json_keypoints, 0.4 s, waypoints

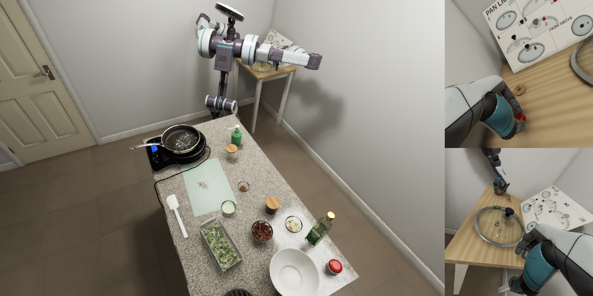R 523 -379 941, 0 0 -100, 94 35 0, 52, tips 21 22 153, 33 95 155, 9 94 154. L 847 46 861, 0 0 -100, -85 53 0, 2, tips 21 -41 153, 25 -73 155, 9 -53 81. Base. Camera -1805 -561 2128, 65 21 -73, 32 -95 1
{"right": {"points": [523.3, -379.6, 1060.6, 489.0, -391.6, 940.6, 556.8, -366.6, 940.5], "thumb": [21.0, 21.8, 152.9], "index": [33.4, 94.6, 154.6], "middle": [8.9, 94.2, 154.2]}, "left": {"points": [847.1, 45.1, 981.2, 838.3, 51.4, 861.2, 856.6, 39.8, 861.2], "thumb": [20.6, -41.3, 152.9], "index": [24.8, -73.3, 155.2], "middle": [8.6, -53.5, 80.6]}, "base": [0.0, 0.0, 0.000]}

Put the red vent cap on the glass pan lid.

{"right": {"points": [523.8, -379.7, 1060.2, 489.6, -391.7, 940.3, 557.2, -366.8, 940.2], "thumb": [21.0, 21.4, 153.2]}, "left": {"points": [835.1, 30.9, 1029.7, 826.8, 36.8, 909.7, 843.7, 26.2, 909.6], "thumb": [23.0, -55.4, 148.8], "index": [26.2, -60.0, 150.8], "middle": [8.6, -55.5, 78.9]}}
